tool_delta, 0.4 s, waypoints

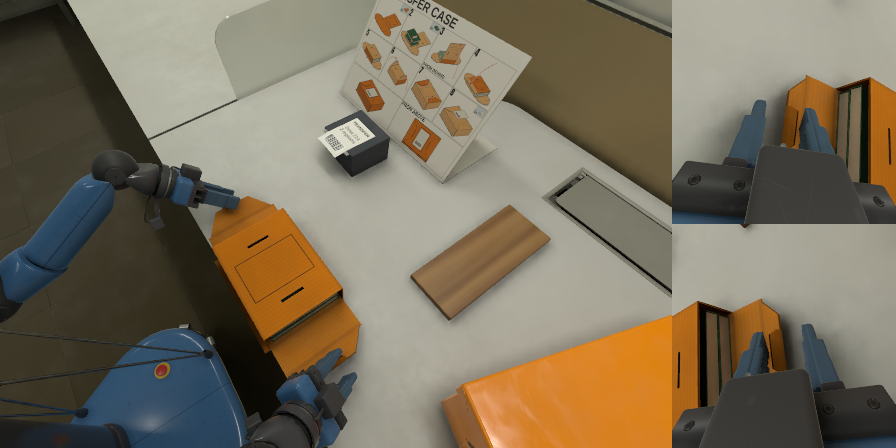R -14 630 109, 41 64 65, 51 42 -75, 37. L -259 630 469, 75 64 16, 51 -42 -75, 37. Base. Camera 1416, -3 85 53, 100 3 0

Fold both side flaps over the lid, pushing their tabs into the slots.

R498495503501500501500 L497506502499499498500 B500500500
